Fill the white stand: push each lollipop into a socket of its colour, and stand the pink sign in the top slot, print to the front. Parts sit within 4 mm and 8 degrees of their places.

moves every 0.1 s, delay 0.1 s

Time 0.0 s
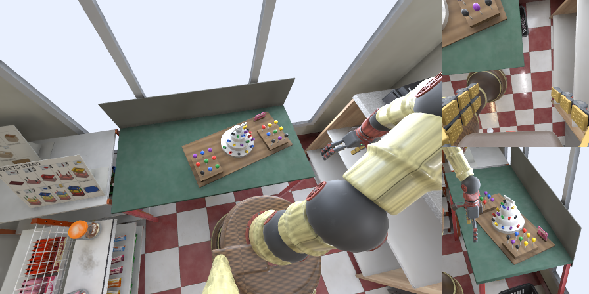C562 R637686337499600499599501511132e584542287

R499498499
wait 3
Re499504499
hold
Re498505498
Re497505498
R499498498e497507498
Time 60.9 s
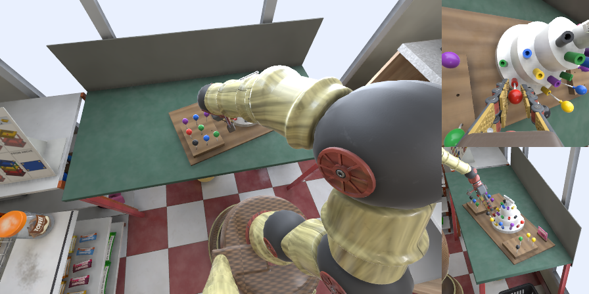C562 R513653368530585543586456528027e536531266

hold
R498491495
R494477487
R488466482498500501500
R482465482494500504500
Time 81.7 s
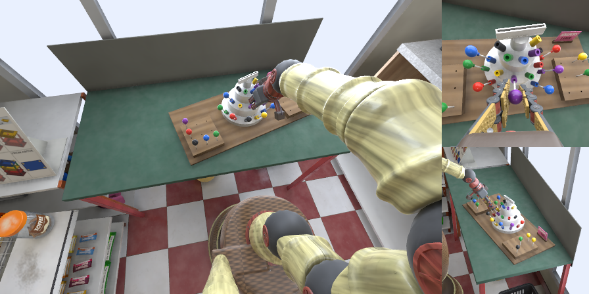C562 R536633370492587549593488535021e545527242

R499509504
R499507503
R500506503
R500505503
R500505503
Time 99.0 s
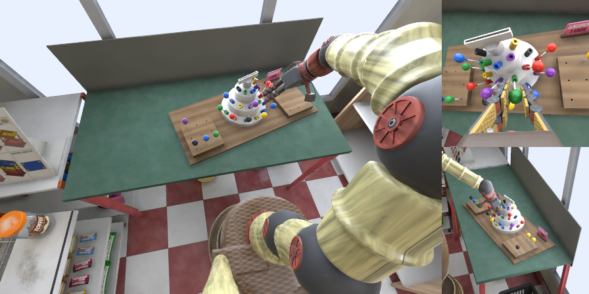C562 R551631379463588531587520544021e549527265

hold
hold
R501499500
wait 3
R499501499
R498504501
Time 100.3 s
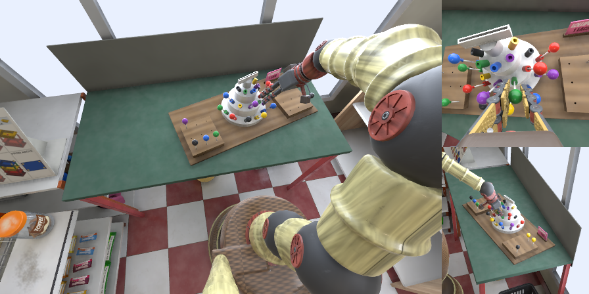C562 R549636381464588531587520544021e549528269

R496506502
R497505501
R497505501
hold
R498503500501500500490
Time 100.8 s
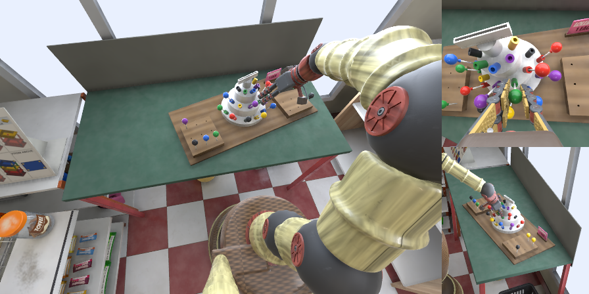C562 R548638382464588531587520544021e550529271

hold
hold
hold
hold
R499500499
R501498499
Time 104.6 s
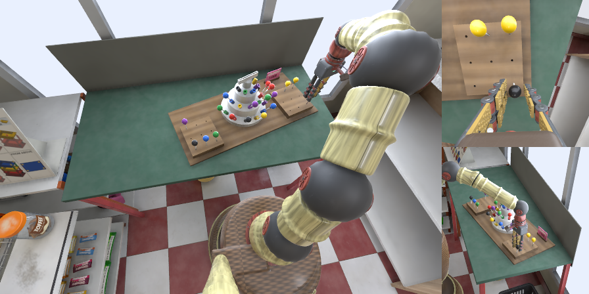C562 R608655401500600500591500541034e570547310

hold
hold
R499498499
hold
hold
R499498499
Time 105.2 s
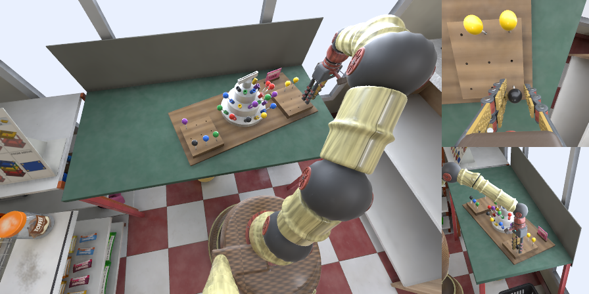C562 R608659401500600500591500541034e570548311

R498498499
hold
hold
hold
R499498499500500500479
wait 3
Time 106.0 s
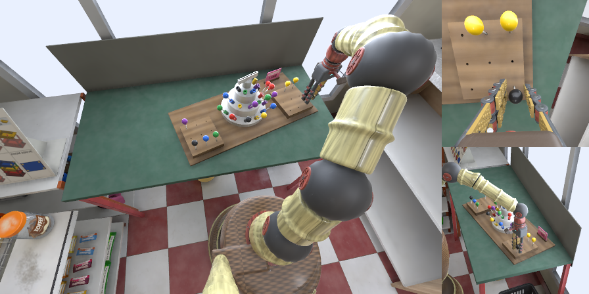C562 R608659401500600500591500541034e570548311

hold
hold
hold
hold
hold
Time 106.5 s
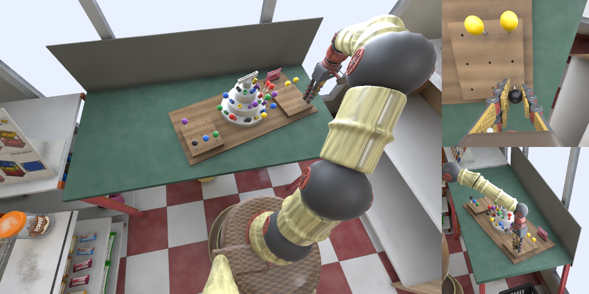C562 R608659401500600500591500541022e570548311

hold
R500490499
R500477500
R498464503499500501500
R493456504498500504500
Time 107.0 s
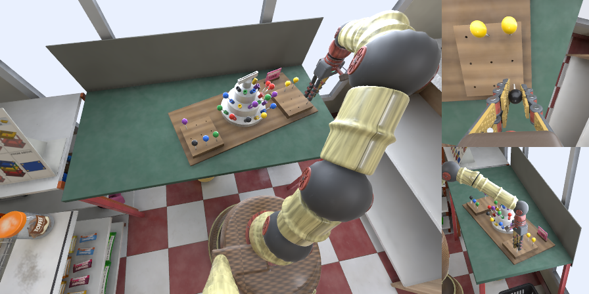C562 R608652401499600500591501541021e570546310

R484455507497500507500
R474459509495501509500
R465466511495501509500
R460472512495500509500
R455476512495500510500
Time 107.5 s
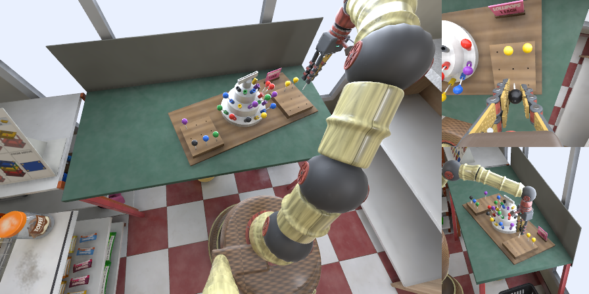C562 R596631407486599493590515540021e569546313

R453482511495501510500
R451488510495501510500
R450493509495500510500
R450499508495500510500
R453505505496501509500
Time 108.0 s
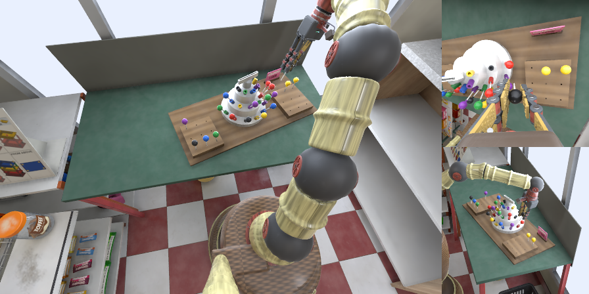C562 R570624413470594484586534537021e565550321

R460510502497501508500
R469512498498500506500
R480512497498500504500
R489510496
R495506497
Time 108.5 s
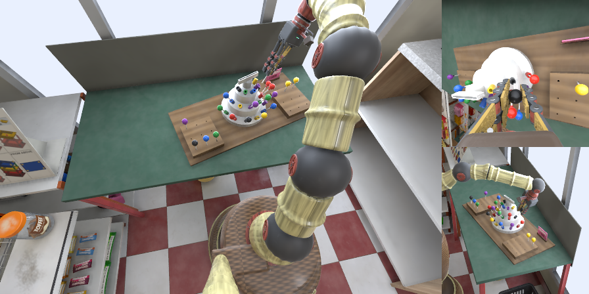C562 R554630414460589479582545534021e561553325

R498501498500500501500
hold
hold
hold
R498502497499500501500
R496506496498500502500
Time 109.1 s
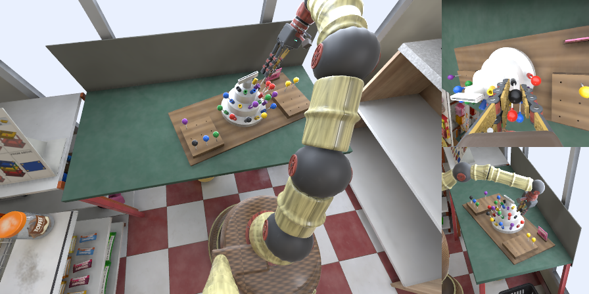C562 R553632413459589479582546534021e560553325

R495509496
R494509495
R494508495
R495507496500500500500
R495508496
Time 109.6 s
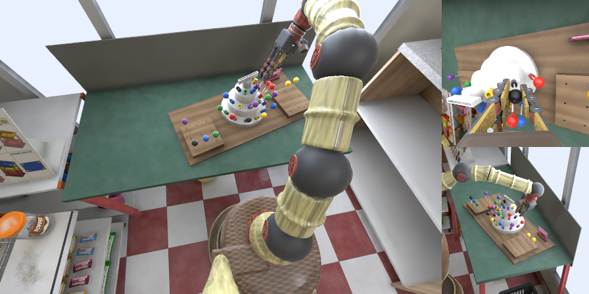C562 R551636412457588478581548533021e560554326

R495507496
R495506497
R495505497
hold
hold
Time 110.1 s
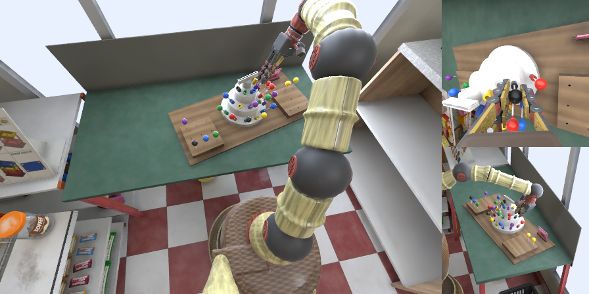C562 R549639411457588478581548533021e559554326

R498500498
R500498499
R500497499
hold
hold
R500497499500500501513
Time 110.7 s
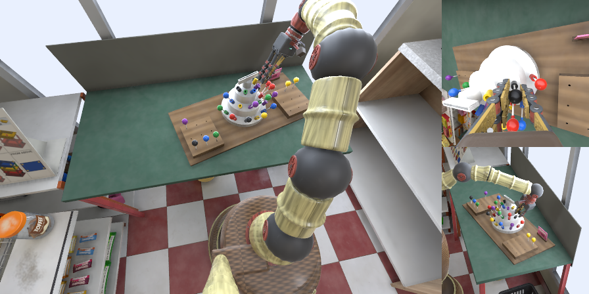C562 R550638411457587477581548533021e559554325

hold
hold
hold
hold
hold
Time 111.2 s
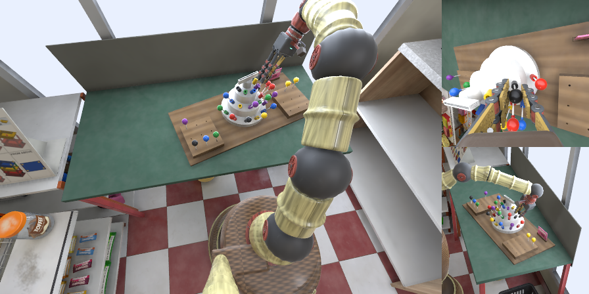C562 R550638411457587477581549533028e560554325

hold
hold
R503490501
R511476506
R518472509501500498500
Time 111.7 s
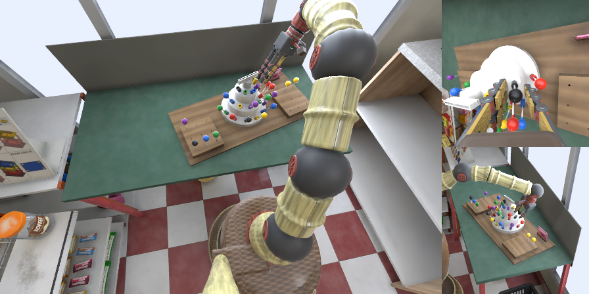C562 R550637412456587477581549533035e560554326

R522481508502500496500
R527492507503499493500
R534500508505499488500
R536507508506499486500
R536513507506499485500
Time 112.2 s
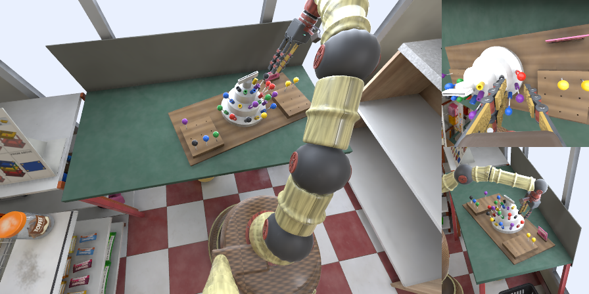C562 R564630417467592481585538536035e563555327

R533519507507499485500
R529524506507499485500
R522528504506499486500
R514532503505499487500
R507533501504499491500
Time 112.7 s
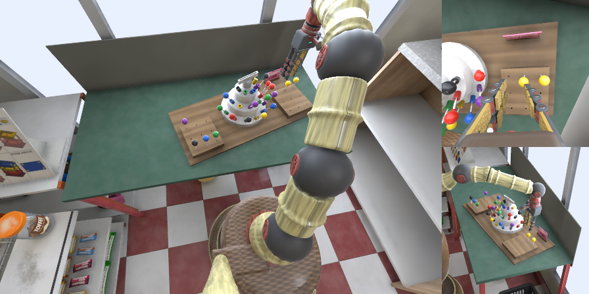C562 R581641421492599491591511540035e563554325

R502531499
R500526499501500498500
R499519499501500499500
R499511498
R499503498
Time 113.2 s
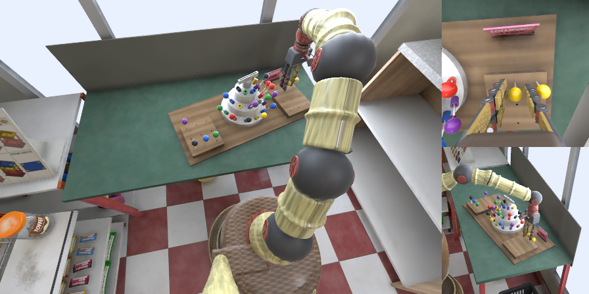C562 R583657421500600495591502541035e561556326

hold
hold
R499498499500500500478
hold
hold
hold
